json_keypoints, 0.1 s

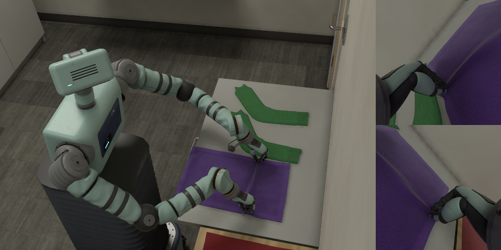R 590 -22 796, 1 -1 -100, 100 -3 1, 2, tips 13 27 105, 18 42 105, 3 42 106. L 596 217 796, 0 0 -100, -100 3 0, 1, tips 12 -29 106, 17 -42 105, 3 -42 106. Base. Camera 786 -986 2320, -25 64 -73, 96 27 -10
{"right": {"points": [589.1, -21.1, 915.7, 579.0, -21.5, 795.6, 601.0, -22.1, 795.8], "thumb": [13.0, 27.5, 105.0], "index": [18.4, 42.0, 105.4], "middle": [3.3, 42.1, 105.6]}, "left": {"points": [595.2, 217.0, 916.3, 585.3, 217.4, 796.3, 606.1, 216.8, 796.4], "thumb": [11.9, -28.6, 105.8], "index": [17.3, -42.0, 105.4], "middle": [2.9, -42.1, 106.3]}, "base": [0.0, 0.0, 0.000]}

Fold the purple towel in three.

{"right": {"points": [589.1, -21.1, 915.6, 579.7, -21.6, 795.6, 599.7, -22.1, 795.7], "thumb": [16.6, 60.8, 89.5], "index": [15.5, 22.9, 95.4], "middle": [4.2, 31.9, 99.6]}, "left": {"points": [595.6, 217.8, 916.2, 585.9, 218.2, 796.2, 605.9, 217.6, 796.2], "thumb": [16.9, -67.1, 85.8], "index": [15.4, -20.0, 93.4], "middle": [4.0, -30.7, 98.6]}, "base": [-0.1, 0.1, 0.000]}
